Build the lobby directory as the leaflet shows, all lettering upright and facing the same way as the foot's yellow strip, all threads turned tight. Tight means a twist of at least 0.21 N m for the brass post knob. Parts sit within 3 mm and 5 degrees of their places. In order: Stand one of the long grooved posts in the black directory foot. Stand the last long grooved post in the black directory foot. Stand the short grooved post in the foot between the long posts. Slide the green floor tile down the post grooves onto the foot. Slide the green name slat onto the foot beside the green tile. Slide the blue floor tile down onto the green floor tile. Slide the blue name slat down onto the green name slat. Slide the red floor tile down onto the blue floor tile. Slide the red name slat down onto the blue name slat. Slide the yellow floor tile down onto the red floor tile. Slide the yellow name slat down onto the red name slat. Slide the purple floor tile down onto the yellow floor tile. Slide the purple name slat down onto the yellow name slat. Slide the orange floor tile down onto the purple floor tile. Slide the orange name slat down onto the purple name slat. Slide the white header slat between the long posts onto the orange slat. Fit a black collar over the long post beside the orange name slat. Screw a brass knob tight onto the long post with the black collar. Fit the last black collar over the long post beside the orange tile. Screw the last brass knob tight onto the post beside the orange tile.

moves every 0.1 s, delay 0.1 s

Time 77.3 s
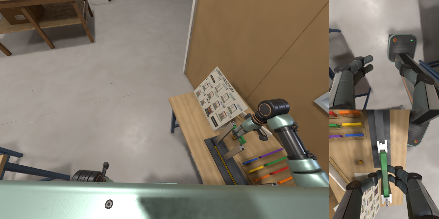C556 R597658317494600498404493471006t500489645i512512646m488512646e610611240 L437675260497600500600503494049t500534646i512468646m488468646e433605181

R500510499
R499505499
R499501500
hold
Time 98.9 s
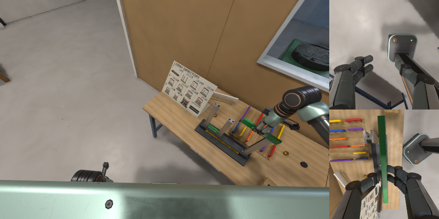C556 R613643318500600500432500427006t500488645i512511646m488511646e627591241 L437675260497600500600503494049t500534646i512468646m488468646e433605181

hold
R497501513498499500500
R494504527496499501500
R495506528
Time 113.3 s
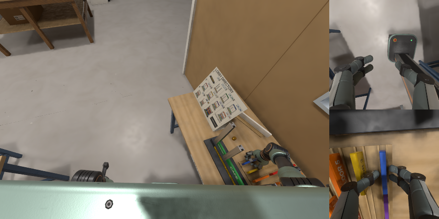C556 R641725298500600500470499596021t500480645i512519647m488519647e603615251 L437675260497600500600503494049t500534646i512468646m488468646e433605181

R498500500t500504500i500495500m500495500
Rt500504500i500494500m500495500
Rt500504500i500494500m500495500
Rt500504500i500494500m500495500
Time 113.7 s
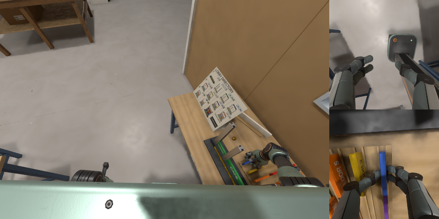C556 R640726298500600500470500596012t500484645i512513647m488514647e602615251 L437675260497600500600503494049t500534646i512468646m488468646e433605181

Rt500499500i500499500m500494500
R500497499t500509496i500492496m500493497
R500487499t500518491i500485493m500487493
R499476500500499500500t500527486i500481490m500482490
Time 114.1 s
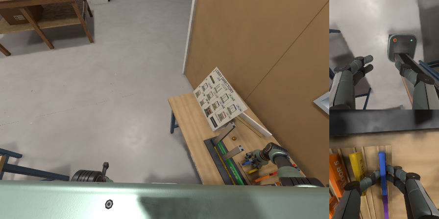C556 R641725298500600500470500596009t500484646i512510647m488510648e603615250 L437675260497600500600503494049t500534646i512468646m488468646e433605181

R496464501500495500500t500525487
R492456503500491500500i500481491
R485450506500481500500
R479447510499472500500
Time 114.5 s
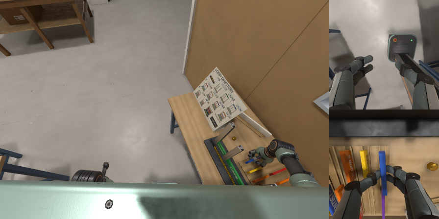C556 R639714298500600500465500594006t500487645i512510646m488510646e609612237 L437675260497600500600503494049t500534646i512468646m488468646e433605181

R475445512499468501500
R475446512500468501500
R475445510500469501500
R475445506500472501500
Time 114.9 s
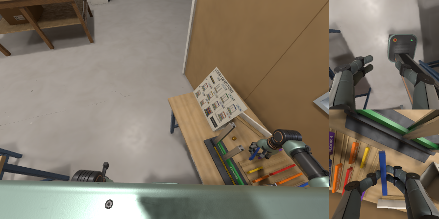C556 R631691302500600500431500573006t500487645i512510646m488510646e619603229 L437675260497600500600503494049t500534646i512468646m488468646e433605181

R471448503500474501500
R465449501500472500500
R459455499499471500500
R456460499499470501500
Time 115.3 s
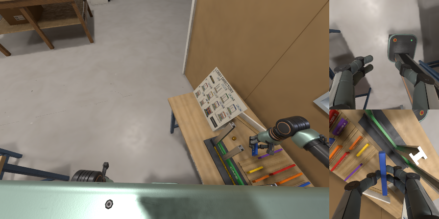C556 R619668305500600501407500537006t500487645i512510646m488510646e629587229 L437675260497600500600503494049t500534646i512468646m488468646e433605181

R454461499500469501500
R457463498500471500500
R465470498500477500500
R475479499500483500500
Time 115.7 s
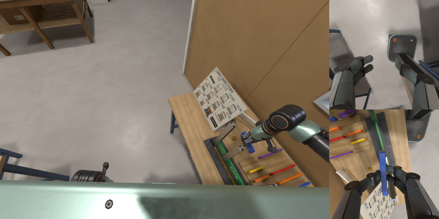C556 R597648304500600500401501487006t500487645i512510646m488510646e629588231 L437675260497600500600503494049t500534646i512468646m488468646e433605181

R486488500500490500500
R495496500
hold
hold
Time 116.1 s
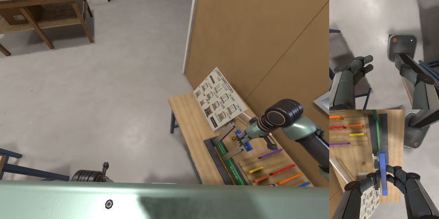C556 R591643304501600501404501471006t500487645i512510646m488510646e625595233 L437675260497600500600503494049t500534646i512468646m488468646e433605181

R506503514499500502500
R511507527499500503500
R510507527499500503500
R507506520
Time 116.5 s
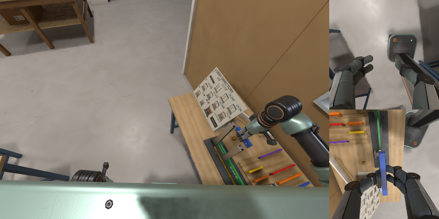C556 R593644308498600500404498471006t500487645i512510646m488510646e620601237 L437675260497600500600503494049t500534646i512468646m488468646e433605182

R504505511500500500500
R501503503
R500503498
R499504498
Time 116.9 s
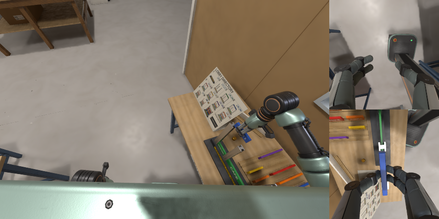C556 R596647315496600498405496471006t500487645i512510646m488510646e616606241 L437675259497600500600503494049t500534646i512468646m488468646e433605181

R499506499
R499507500
R499505500
hold
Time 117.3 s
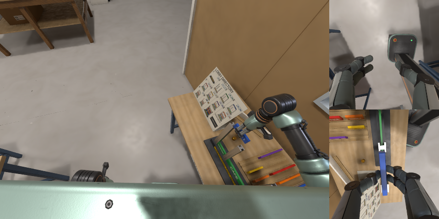C556 R596650315496600499404496471006t500487645i512510646m488510646e614607240 L437675260497600500600503494049t500534646i512468646m488468646e433605181

hold
hold
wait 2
R499498499
hold
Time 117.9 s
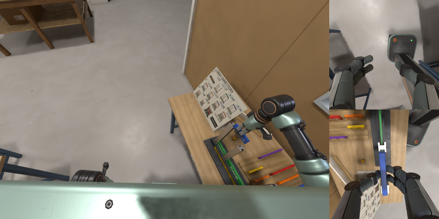C556 R596651315496600499404496471006t500487645i512510646m488510646e614608240 L437675260497600500600503494049t500534646i512468646m488468646e433605181

hold
hold
R499511501
R498523502
R498524501
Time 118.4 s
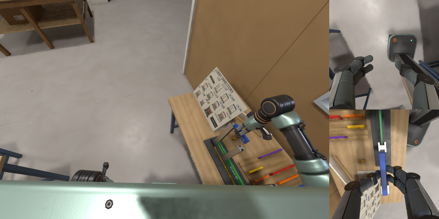C556 R596651315496600499404496471006t500487645i512510646m488510646e613609240 L437675260497600500600503494049t500534646i512468646m488468646e433605181

R499519500
R499515499
R499511499
R500506499
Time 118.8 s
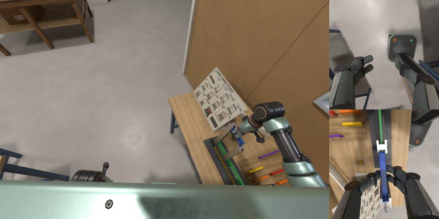C556 R595662316496600499404496471006t500487645i512510646m488510646e607613239 L437675260497600500600503494049t500534646i512468646m488468646e433605181

hold
hold
hold
R499510499501500499500t500518491i500485493m500486493
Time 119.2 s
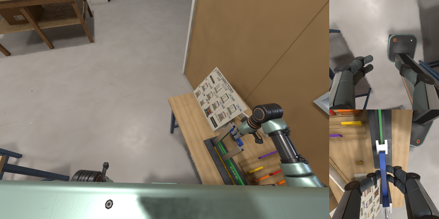C556 R595664316496600499404496471006t500487645i512510646m488510646e606614238 L437675260497600500600503494049t500534646i512468646m488468646e433605181

R499521499501500497500t500515493i500488495m500489495
R498527498502500493500t500512495i500490496m500491496
R497529498504500489500t500510496i500492497m500492497
R497529498505500486500t500508497i500493497m500493497
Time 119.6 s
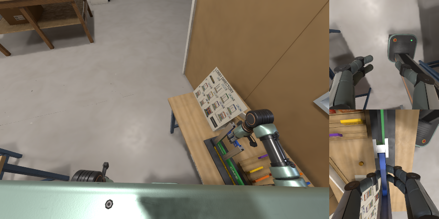C556 R595673316503600501404503471006t500487645i512510647m488511646e600618236 L437675260497600500600503494049t500534646i512468646m488468646e433605181

R497530499505500486500t500508497i500494498m500494498
R498530499504500486500t500507497m500495498
R498532499504500487500i500495498m500496499
R499532500503500492500i500496499m500497499
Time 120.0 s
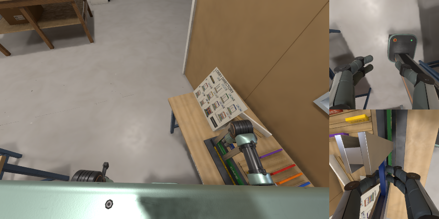C556 R595687316523597507407525472008t500485646i512510647m488510646e584626232 L437675260497600500600503494049t500534646i512468646m488468646e433605181

R500533499501500496500t500508497
R500531500i500497499
R500529500t500507497
R500521500m500497499
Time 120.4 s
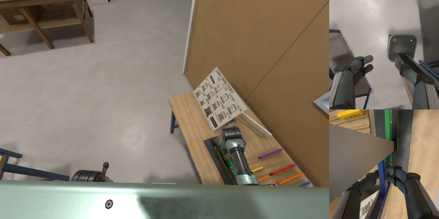C556 R595701316529595508409530472008t500485646i512510647m488511646e575628233 L437675260497600500600503494049t500534646i512468646m488468646e433605181

R500512499
R500505499
hold
hold
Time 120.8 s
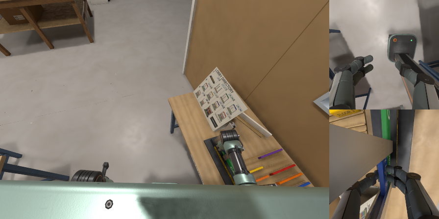C556 R595706315529595509409530472009t500485646i512510646m488511646e574628234 L437675260497600500600503494049t500534646i512468646m488468646e433605181

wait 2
R501500500
hold
R501500500
hold
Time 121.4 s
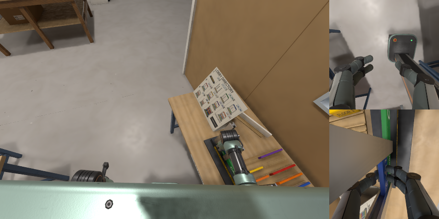C556 R595706315529595509409530472009t500485646i512511646m488511646e574628234 L437675260497600500600503494049t500534646i512468646m488468646e433605181

hold
R501499500t500504499i500498500m500499500
Rt500499500i500499500m500499500
R501498500t500498500i500501500m500501500
R500495500t500497500i500502500m500502500
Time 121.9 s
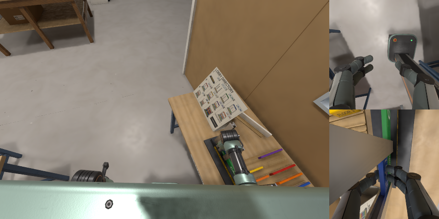C556 R595706316529595509409530472010t500484646i512511647m488512647e574628234 L437675260497600500600503494049t500534646i512468646m488468646e433605181

R497484499t500496500i500504500m500504500
R490473496t500493500i500509500m500509500
R471479488500502500500t500496500
R456490478500505501500m500506500
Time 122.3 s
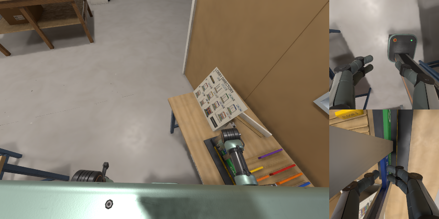C556 R594701315529595509409530472016t500481646i512514647m488514647e574628232 L437675260497600500600503494049t500534646i512468646m488468646e433605181

R463496462500514503500
R483497451499522505500
R511496451499523505500
R536495459500520505500
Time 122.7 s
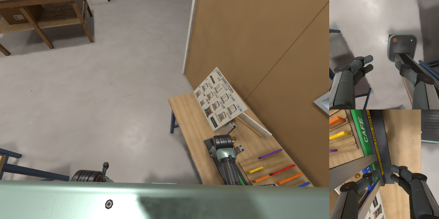C556 R580697300526597503404526491027t500477646i512521647m488521647e564628219 L437675260497600500600503494049t500534646i512468646m488468646e434605181

R550497468500518505500
R555501475501520505500
R557508485502523505500
R556515495502526506500
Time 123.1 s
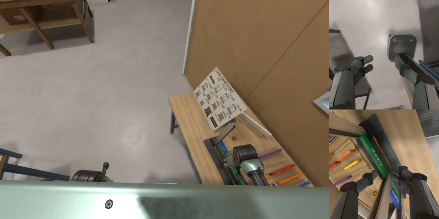C556 R598696285519598497404519520027t500478646i512522647m488521647e592618210 L437675260497600500600503494049t500534646i512468646m488468646e432605182

R555519502503529506500
R555522506504530506500
R554524507505530506500
R553523507505529505500
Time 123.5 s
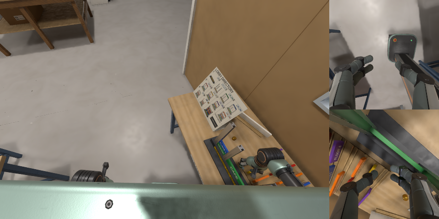C556 R623704284509600496420510559027t500478646i512522647m488521647e610608217 L437675260497600500600503494049t500534646i512468646m488468646e433605181

R547520506504526504500
R537516504503521503500
R520509501501512502500
R506502500
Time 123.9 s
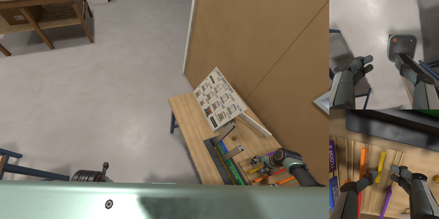C556 R643714287500600500449500586027t500478646i512522647m488521647e612609230 L437675260497600500600503494049t500534646i512468646m488468646e432605181

hold
hold
hold
hold
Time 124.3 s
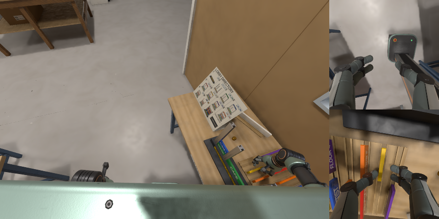C556 R645714287499600500451500587027t500478646i512522647m488521647e612609232 L437675260497600500600503494049t500534646i512468646m488468646e433605181

R498499499
hold
hold
R499499500
